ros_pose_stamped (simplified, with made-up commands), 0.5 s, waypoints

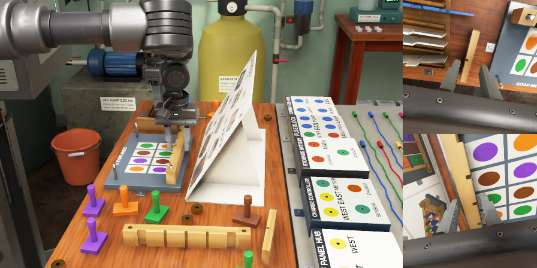R 451 -50 58, 0 0 -100, -99 12 0, 37. L 386 165 106, 0 0 -100, -19 -98 0, 34. Base. Camera 507 -1091 624, 1 89 -45, 100 -2 -2
right_pose: {position: {x: 0.4506, y: -0.0502, z: 0.0579}, orientation: {x: 0.664, y: -0.748, z: -0.001, w: 0.001}}
right_gripper: {position: 0.0375}
left_pose: {position: {x: 0.3856, y: 0.1647, z: 0.1062}, orientation: {x: -0.995, y: 0.096, z: 0.002, w: 0.000}}
left_gripper: {position: 0.0344}
base: {forward: 0.0000, left: 0.0000, turn_left: 0.000}

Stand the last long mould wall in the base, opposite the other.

right_pose: {position: {x: 0.4556, y: -0.1102, z: 0.1037}, orientation: {x: 0.764, y: -0.645, z: 0.001, w: -0.001}}
right_gripper: {position: 0.0445}
left_pose: {position: {x: 0.3851, y: 0.1644, z: 0.1064}, orientation: {x: -0.995, y: 0.097, z: -0.005, w: -0.002}}
base: {forward: -0.0008, left: 0.0000, turn_left: 0.000}
